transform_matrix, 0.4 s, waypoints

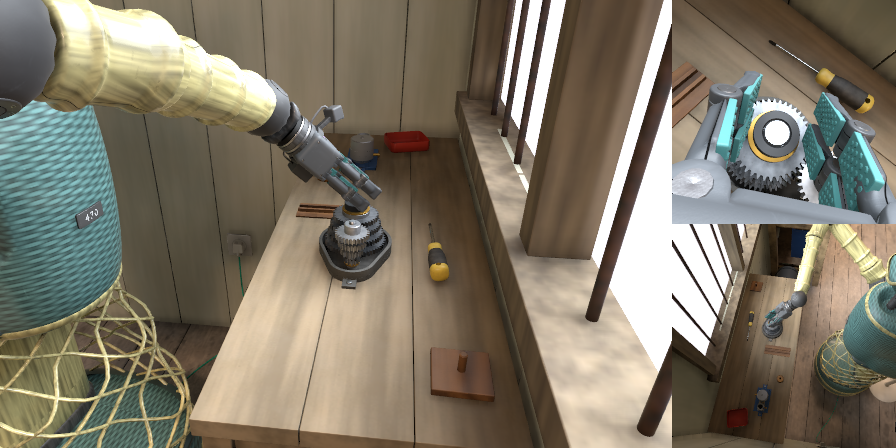R 635 184 125, 57 42 -70, 59 -81 0, 48. Camera 856 -630 521, -27 83 -49, 95 31 0
matrix: 0.568 0.590 0.573 0.635 0.414 -0.807 0.421 0.184 0.711 -0.002 -0.703 0.125; gripper: 0.048

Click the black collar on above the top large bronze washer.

matrix: 0.571 0.591 0.570 0.634 0.416 -0.807 0.420 0.184 0.708 -0.002 -0.706 0.130; gripper: 0.070
